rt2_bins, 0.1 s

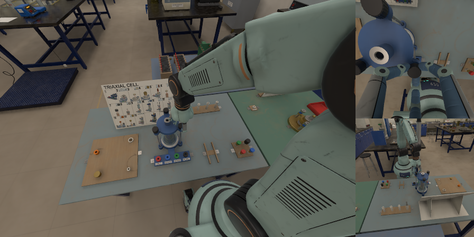R 332 133 228, 0 0 -100, -44 -90 0, 22, tips 0 -20 146, 17 7 146, -15 11 146. Base. Camera 40 198 718, 56 -9 -82, -16 -99 0

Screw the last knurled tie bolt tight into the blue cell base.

0 128 128 128 128 128 128 208 128 126 128 130 129 128 126 129 128 128 128 128
